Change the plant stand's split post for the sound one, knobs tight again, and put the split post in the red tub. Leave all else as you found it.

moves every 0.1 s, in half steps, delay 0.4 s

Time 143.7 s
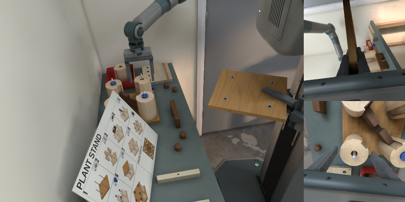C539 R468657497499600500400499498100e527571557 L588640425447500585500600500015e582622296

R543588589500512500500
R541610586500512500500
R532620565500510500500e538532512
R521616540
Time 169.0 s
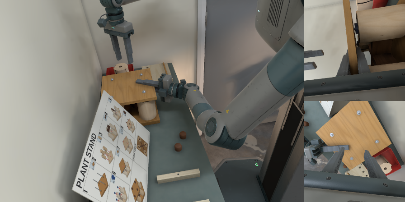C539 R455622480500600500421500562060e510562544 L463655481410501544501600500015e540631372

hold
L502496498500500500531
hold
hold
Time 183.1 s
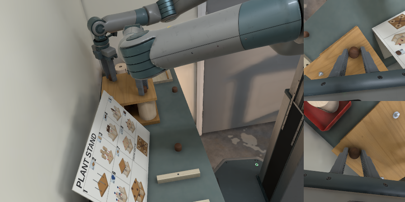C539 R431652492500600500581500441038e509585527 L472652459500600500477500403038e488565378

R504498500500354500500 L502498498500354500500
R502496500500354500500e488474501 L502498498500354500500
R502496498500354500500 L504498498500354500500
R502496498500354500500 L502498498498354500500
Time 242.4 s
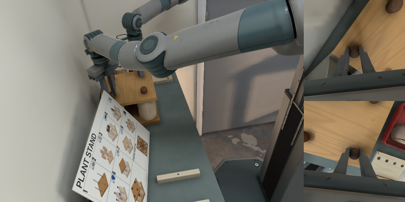C539 R468652496500600500491500600028e528577556 L436652455500600500575500567028e496574395

R504496498500642500500 L504498500500642500500
R504496498500604500500 L504498500500604500500
hold
hold
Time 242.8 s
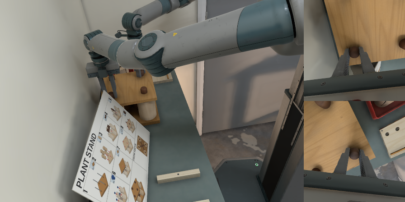C539 R468652496500600500567500574028e530581555 L436652455500600500599500490028e495572394

R502496496500506498500
hold
hold
hold
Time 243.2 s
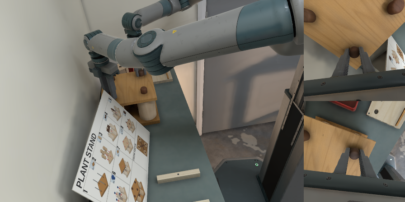C539 R468652496500600500596500528028e531584554 L436652455500600500580500439028e494571394

R504496498500454500510 L504498500500454500510
R504496498500408500500 L504498500502408500500
R504496498500368498500e487468508 L506498497500368500500
R502498498500354498500 L506496497500356500500
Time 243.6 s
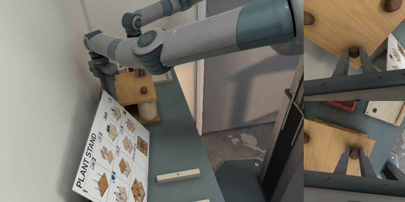C539 R468652496500600500596500526028e531584554 L436652455500600500579500438028e494571394

R502498498500352500500 L506496497500352500500
R502498498500352500500 L504496498500352500500e508502513
R504498500500352500500 L503496496500350500500
R502496500500350500500 L503496496500350500500
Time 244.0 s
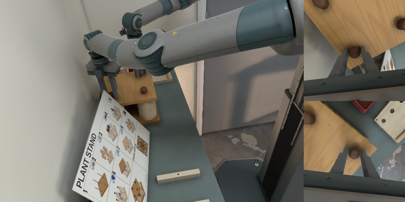C539 R468652496500600500566500575038e530580555 L436652456500600500600500492038e495572394

R502498500500350500500e486472504 L503498496500350500500
R502498498500350500500 L504498498500350500500
R502498498500350500500 L504498498500350500500e508500513
R502496498500350500500 L504496498500350500500
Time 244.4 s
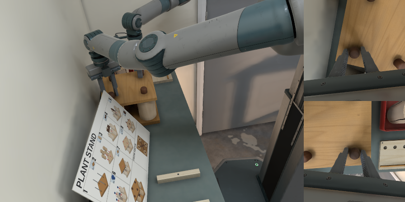C539 R468652496500600500489500599038e528576556 L436652456500600500573500568038e496574395

R502496498500350500500 L503496496500352502500
R502496498500352502500 L503496496500352502500
R504498498500352502500 L506498497500352502500
R502496498500352502500e488476499 L504498498500350500500
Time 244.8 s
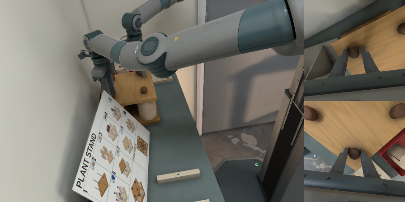C539 R468652496500600500419500559038e527572557 L436652456500600500499500600038e497575395

R504498498500350500500 L506498497500350500500
R502496498500350500500 L504496498500350500500e506496519
R502498498500350500500 L504498498500352500500
R502498498500366500462 L503498496500366502462
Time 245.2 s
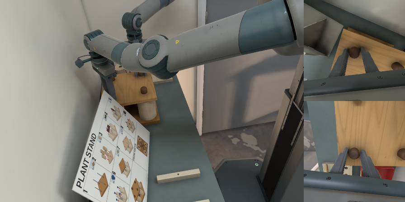C539 R468652496500600500402500480038e526569558 L436652455500600500426500567038e498577396

R504498498500444500500 L503498496500442502500
R502498498500532500500 L503498496500532502500
R502498498500604500500 L503498496500604500500
R502498498500636500500e503518496 L503498496500638500500
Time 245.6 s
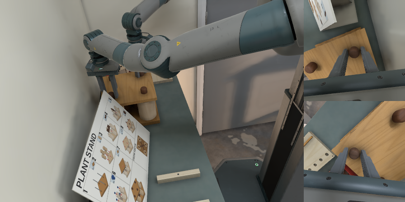C539 R468652496500600500448500415029e524565558 L436652456501600500400500492030e499578398

R502498498500648500500 L503498496500648500500
R502498498500650500500 L503498496500650500500
R502498498500650500500 L503498496500648500500e492480501
R502498498500650500500 L504498498500648500500
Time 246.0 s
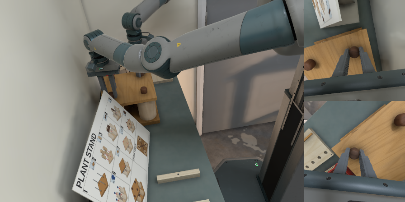C539 R468652496500600500423500436028e525567558 L436652456500600500403500523028e499578397

R502498498500650500500 L504498498500650500500
R502498498500650500500e503520494 L502498498500650500500
R502498498500648500500 L502498498500650500500
R502498498500648500500 L502498498500650500500
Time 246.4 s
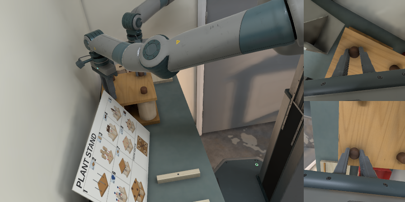C539 R468652496500600500401500513028e526570557 L436652455500600500451500587028e497576396

R502498498500648500500 L502498498500650500500
R502498498500650500500 L502498498500650500500
R502498498500650500500e503524492 L504498498500648500500e495482507
R502498498500650500500 L504498498500648500500
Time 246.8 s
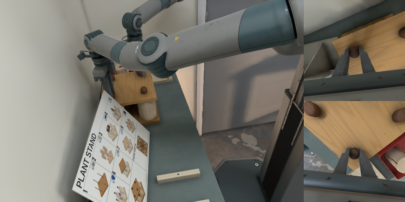C539 R468652496500600500443500582028e527573557 L436652455500600500532500595028e496575395

R502498498500650500500 L504498498500648500500
R502498498500650500500 L504498498500650500500
R502498498500650500500 L504498500500650500500
R502498498500642500500e507528489 L504498500500642500500
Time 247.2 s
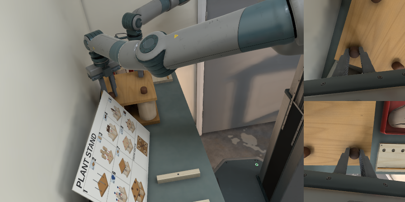C539 R468652496500600500522500598028e528578556 L436652455500600500591500541028e495573394

R502498498500604500500 L504498500500604500500
hold
hold
L504498498500506500500
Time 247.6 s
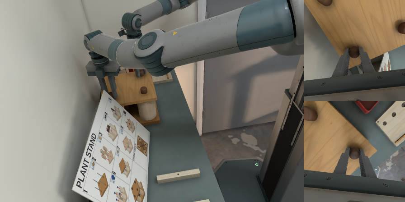C539 R468652496500600500587500550028e530583554 L436652455500600500592500461028e495572394

hold
hold
hold
R502498498500454500510 L504498500500454500510
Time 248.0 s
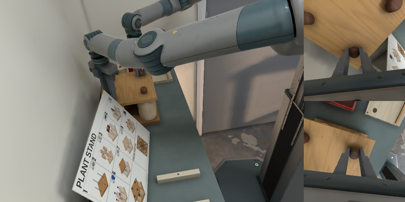C539 R468652496500600500596500527028e530584554 L436652455500600500579500439028e495571394

R502498498500408500500 L504498500500408500500
R502498498500370500500 L504498500500368500500e508500515
R502496498500356500500 L504498500500354500500
R504498500500352500500 L504498498502350500500
R502498498500350500500e487470506 L504498498502350500500
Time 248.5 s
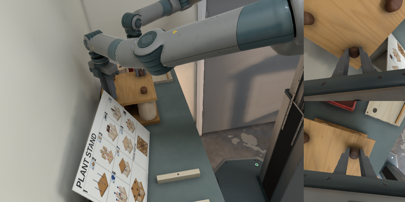C539 R468652496500600500593500537038e530583554 L436652455500600500584500447028e495572394

R502498500500350500500 L504498498500348500500
R502496498500350500500 L503496496500350500500
R504496498500352500500 L505496495500350500500e504500514
R504496498500352500500 L505498495500350500500
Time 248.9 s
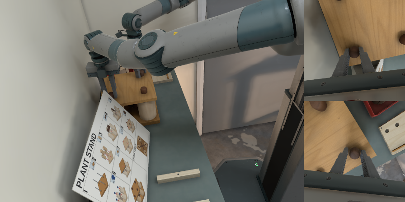C539 R468652496500600500540500592038e529579556 L436652456500600500598500522038e495573394

R502498498500352500500 L503498496500350500500
R502498498500350500500e486474500 L504498498500350500500
R502498498500350500500 L504498498500352500500
R502498498500350502500 L504496498500352500500
